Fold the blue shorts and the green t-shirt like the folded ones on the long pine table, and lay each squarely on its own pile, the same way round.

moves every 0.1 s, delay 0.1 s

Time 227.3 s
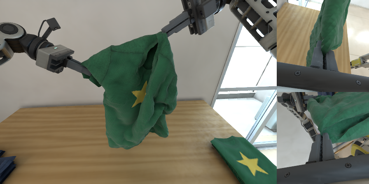C528 R522504339417551479549586513002e589521299 L465531342587548507508500400003e395535276 E495528

R507504501500500499500 L480465490499500502500
R508504500500500499500 L480465490500500503500
R508503501500500499500 L482468491500500503500
R505502501 L489480495
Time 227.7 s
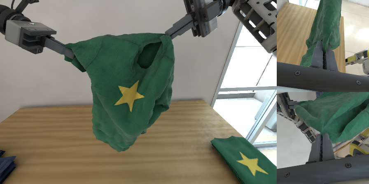C528 R524506339417552479551585513002e591522298 L457517338585552506508500400003e395528275 E495528

L495494498
hold
hold
hold
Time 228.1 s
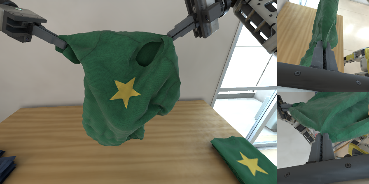C528 R525507339418553479551585513002e591522298 L454512336585553506508500400003e396525275 E495528

hold
hold
hold
hold
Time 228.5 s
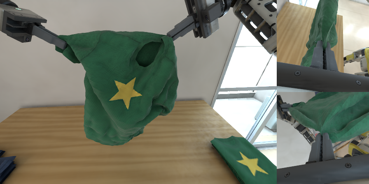C528 R525507339418553479551585513002e591522298 L454512336585553506507500400003e396525275 E495528

hold
hold
hold
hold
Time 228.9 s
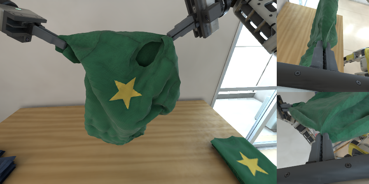C528 R525507339418553479551585513002e591522298 L454512336585553506507500400003e396525275 E495528

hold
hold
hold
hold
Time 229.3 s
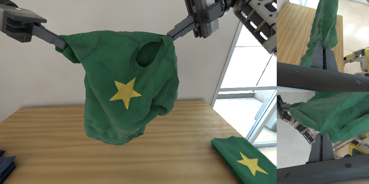C528 R525507339418553479551585513002e591522298 L454512336585553506507500400003e396525275 E495528

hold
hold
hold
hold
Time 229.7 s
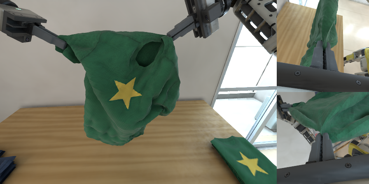C528 R525507339418553479551585513002e591522298 L454512336585553506507500400003e396525275 E495528

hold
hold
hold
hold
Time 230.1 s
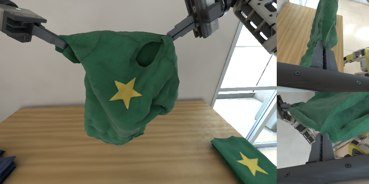C528 R525507339418553479551585513002e591522298 L454512336585553506507500400003e396525275 E495528

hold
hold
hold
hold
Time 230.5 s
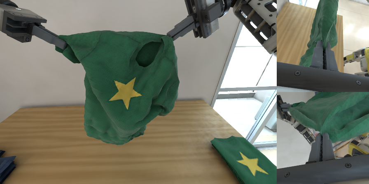C528 R525507339418553479551585513002e591522298 L454512336585553506507500400003e396525275 E495528

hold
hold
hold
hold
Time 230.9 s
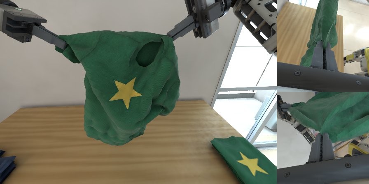C528 R525507339418553479551585513002e591522298 L454512336585553506507500400003e396525275 E495528

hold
E502510
E506535
E512566
E516590
E517595
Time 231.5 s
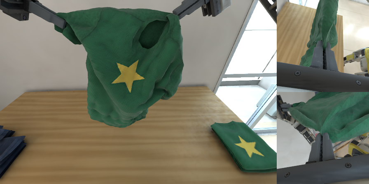C537 R529503339417553481551585512002e593518296 L457508338585553504505500400003e397521279 E497537

E514578
hold
hold
hold
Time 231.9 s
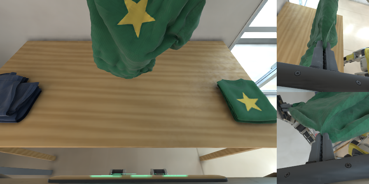C555 R535496341416553486552585509002e597512295 L463501344585553499499500400003e400514288 E500555

hold
hold
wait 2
R510511516500507498500 L507511515504500503500e507497504
R520522533500514496500 L516522530508499506500
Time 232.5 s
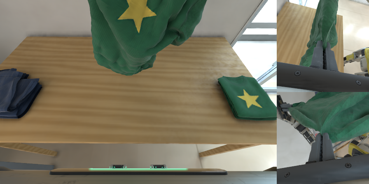C556 R535496342416553486552585508002e597511295 L464501345585553499499500400003e401514289 E500556

R526528542500518496500 L522527539510499507500
R526528542500518496500 L522527539511499507500
R523528538500518495500 L518527534511499506500
R519529532500517495500 L514528529511499506500
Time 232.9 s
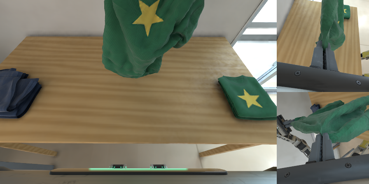C556 R545507358418557506557582495002e598513294 L473511360579561508499515401003e409513295 E500556

R514531521500515496500 L508531519509498506500
R509533511500512497500 L504533509508498506500e490511496
R505535501500508497500e522516485 L500536500507498504500
R503537494500505497500e522516484 L499538494506499503500
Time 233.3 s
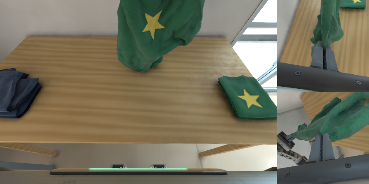C556 R549520366424562520560579484002e603519292 L477524366574565517499527404003e411517297 E500556

R502540489499504498500e522522482 L498542489504499503500
R503543486499503498500e521522482 L498544486504499504500
R503544483499503498500 L498545483504499504500
R502544480499503498500 L498546480504499503500
